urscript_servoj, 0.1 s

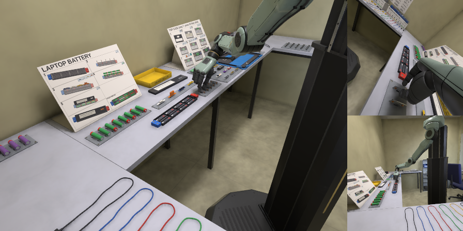R joints 92 41 39 38 -103 -126, 183 -542 799, 14 0 -99, 82 56 12, 3, tips 19 40 148, 21 72 150, 8 53 90, -14 48 80. Torso joints 673. Base. Camera 509 555 1334, -13 -84 -54, -99 16 -2
servoj([1.6017, 0.7228, 0.6779, 0.6595, -1.8018, -2.2077])
rq_move(248)
set_thumb([0.019, 0.040, 0.148])
set_index([0.021, 0.072, 0.150])
set_middle([0.008, 0.053, 0.090])
set_ring([-0.014, 0.048, 0.080])
set_torso([0.673])
set_base([0.000, 0.000, 0.0000])

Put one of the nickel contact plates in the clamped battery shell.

servoj([1.6000, 0.7409, 0.6194, 0.6503, -1.7746, -2.2415])
rq_move(247)
set_index([0.021, 0.073, 0.150])
set_base([0.000, 0.000, 0.0003])
